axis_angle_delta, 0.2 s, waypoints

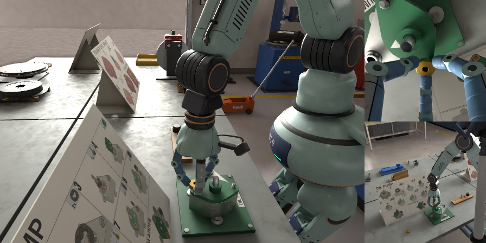R 360 239 84, 0 0 -100, 83 55 0, 21, tips 0 -18 146, 16 10 146, -15 10 146. Base. Camera 416 678 456, -5 -89 -45, -100 4 2

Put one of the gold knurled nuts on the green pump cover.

position: -0.1 -0.1 0.0; rotation: 0.06 0.07 -1.00 5.5; gripper: 3.0; thumb: 0.0 -0.5 0.0; index: 0.5 0.2 0.0; middle: -0.5 0.3 0.0
base: 0.0 0.0 0.0
